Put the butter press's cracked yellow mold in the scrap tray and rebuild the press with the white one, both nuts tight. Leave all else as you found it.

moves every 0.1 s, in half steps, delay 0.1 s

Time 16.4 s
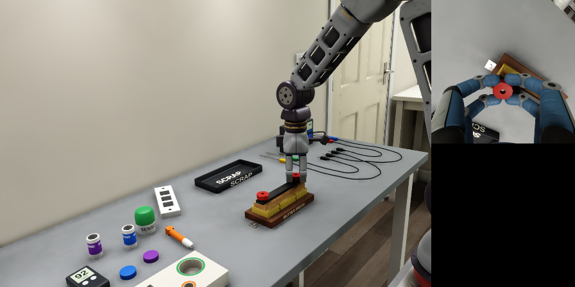C518 R551607480500600500490500401006t518488628i518510629m482510628r482490629e593481425

R499498502500428500500t500494502i500508501m500508502r500493501
Rt500494502i500508501m500508502r500492501
Ri500506501m500508502r500493502
Ri500503501m500504501r500497501
R501500498500504500500i500501500m500501500
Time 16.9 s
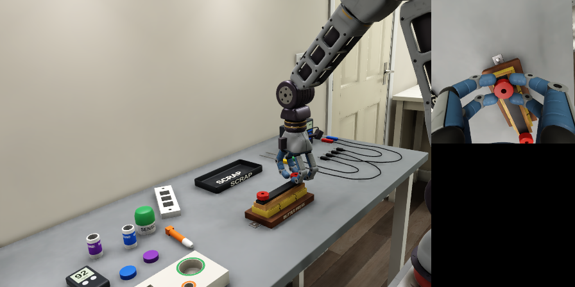C518 R551606481500600500541500409021t518482630i518518630m482518630r482482630e593481425

R501500498500542500500
R500500500500584500500i500499500m500499500
R500502500500608500500
R500502500500614500500
R500500500500614500500
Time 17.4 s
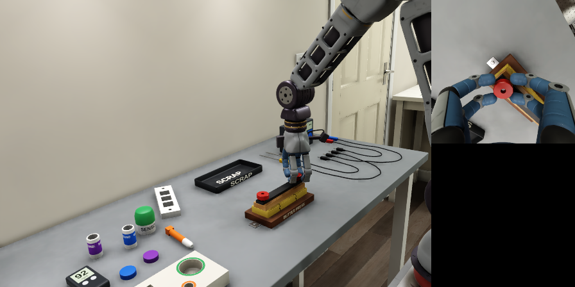C518 R551606481500600500492500400022t518481630i518519630m482519631r482481631e593481425

R500500500500614500500
R500500500500614500500
R500500500500614500500
R500500500500614500500
R500500500500614500500
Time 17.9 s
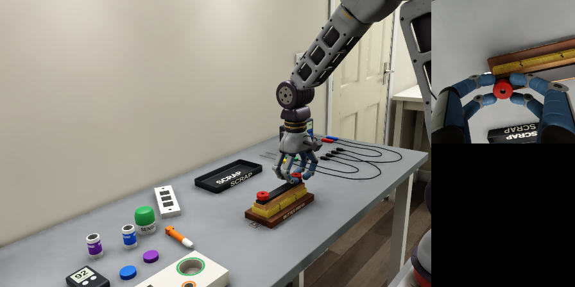C518 R551606480500600500410500457021t518481631i518518630m482519631r482481631e593481425

R500500500500614500500
R500500500500614500500
R500500500500614500500
R500500500500614500500
R500500500500614500500
